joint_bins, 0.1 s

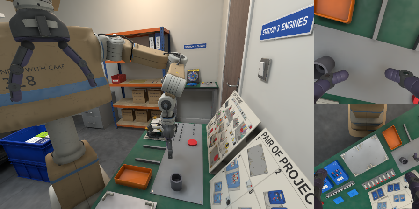R joints 134 -10 -91 85 -84 43 98, 284 10 1228, 0 0 -100, 0 100 0, 126, tips 0 -74 146, 0 74 147. L joints 63 54 -90 110 -74 -22 103, 294 337 869, -1 0 -100, -76 65 0, 55, tips 0 36 135, 0 -36 135. Torso joints 606. Base. Camera 674 -28 1287, -72 60 -34, 66 75 -7

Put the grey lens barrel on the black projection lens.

128 128 128 128 128 128 128 255 128 128 128 128 128 128 135 113 123 109 130 134 140 111 128 128 128 128 128 128 128 128 128 128
